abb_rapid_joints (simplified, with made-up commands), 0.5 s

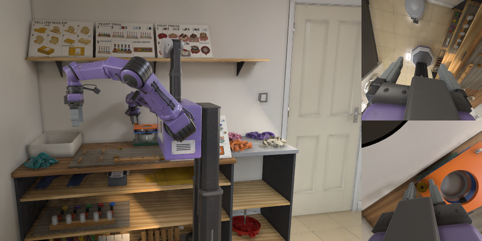R joints 113 53 -74 38 65 -75 52, 233 -890 1015, -14 -31 -94, -92 40 0, 37. L joints 145 19 51 84 -5 -104 77, 499 97 1207, 0 0 -100, 0 -100 0, 94. Torso joints 780. Base. Camera 273 1319 1417, -18 -97 -17, -98 18 0
T_ROB_R: MoveAbsJ [112.9,52.9,-73.8,38.0,64.7,-74.9,51.9], v10, fine, tool0;
T_ROB_R: g_MoveTo 37.4;
T_ROB_L: MoveAbsJ [145.3,18.9,50.8,84.0,-5.1,-103.9,76.8], v10, fine, tool0;
T_ROB_L: g_MoveTo 94.0;
Set_torso [779.7];
Set_base [0.0,0.0,0.0];

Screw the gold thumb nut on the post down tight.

T_ROB_R: MoveAbsJ [119.5,50.8,-75.1,47.3,68.6,-67.0,16.5], v80, fine, tool0;
